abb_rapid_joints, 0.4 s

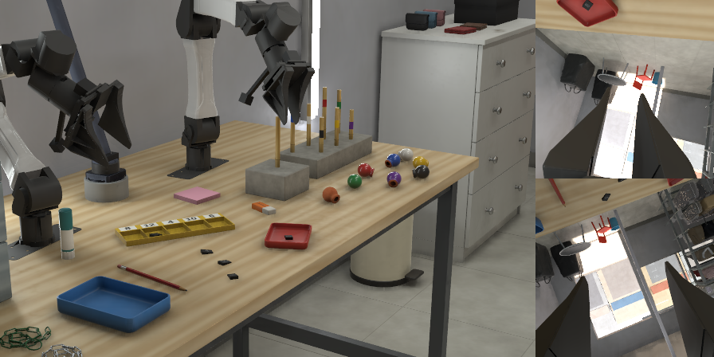R joints -18 -56 131 51 66 -2, 255 -290 207, 83 17 -53, -6 98 21, 75. L joints 26 -2 97 40 86 4, 414 109 207, 61 -38 -70, 44 89 -10, 28. Camera 1250 -1555 635, -45 84 -29, 88 47 0
T_ROB_R: MoveAbsJ [-17.6,-56.0,130.6,50.8,65.7,-1.9], vmax, fine, tool0;
T_ROB_R: g_MoveTo 75.0;
T_ROB_L: MoveAbsJ [26.2,-2.1,96.7,40.0,86.0,4.1], vmax, fine, tool0;
T_ROB_L: g_MoveTo 28.1;

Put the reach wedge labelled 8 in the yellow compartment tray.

T_ROB_R: MoveAbsJ [-18.6,-56.0,130.1,51.1,65.8,-1.9], vmax, fine, tool0;
T_ROB_L: MoveAbsJ [33.2,17.4,81.0,40.5,84.0,-3.8], vmax, fine, tool0;
